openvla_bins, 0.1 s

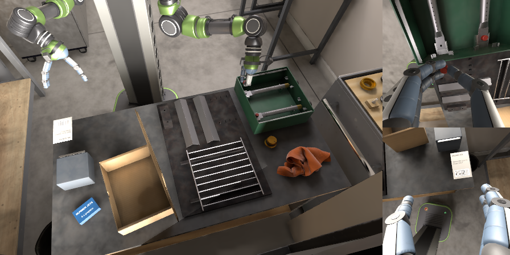R -498 -186 991, 10 86 50, -98 18 -11, 126, tips 0 -75 146, 12 74 147, -12 74 147. L 232 -197 1075, -1 50 86, -2 86 -50, 3, tips 0 9 145, 12 -10 145, -12 -11 146. Base. Camera 982, 0 -51 -86

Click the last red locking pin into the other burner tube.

128 128 128 128 128 128 255 128 128 128 128 128 128 128 128 128 133 129 135 128 128 127 0 128 128 128 128 128 128 128 128 128 128 128 128
